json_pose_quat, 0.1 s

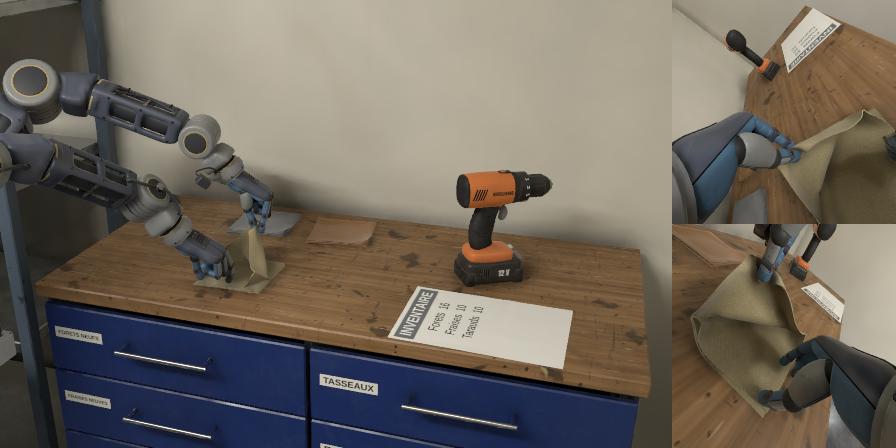R 620 434 1048, -4 27 -96, 100 9 -2, 28, tips 13 12 104, 13 67 105, 5 37 63, -9 34 56. L 673 534 1123, 0 0 -100, -94 -34 0, 0, tips 13 -35 105, 16 -46 106, 5 -38 53, -8 -36 47. Camera 1283 -813 1726, -29 88 -38, 95 31 0
{"right": {"position": [0.620, 0.434, 1.048], "rotation": [0.107, -0.669, -0.730, -0.087], "gripper": 0.028, "thumb": [0.013, 0.012, 0.104], "index": [0.013, 0.067, 0.105], "middle": [0.005, 0.037, 0.063], "ring": [-0.009, 0.034, 0.056]}, "left": {"position": [0.673, 0.534, 1.123], "rotation": [0.001, -0.819, 0.573, -0.001], "gripper": 0.000, "thumb": [0.013, -0.035, 0.105], "index": [0.016, -0.046, 0.106], "middle": [0.005, -0.038, 0.053], "ring": [-0.008, -0.036, 0.047]}}

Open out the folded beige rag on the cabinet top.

{"right": {"position": [0.620, 0.434, 1.040], "thumb": [0.013, 0.011, 0.104]}, "left": {"thumb": [0.013, -0.050, 0.100], "index": [0.016, -0.030, 0.100]}}
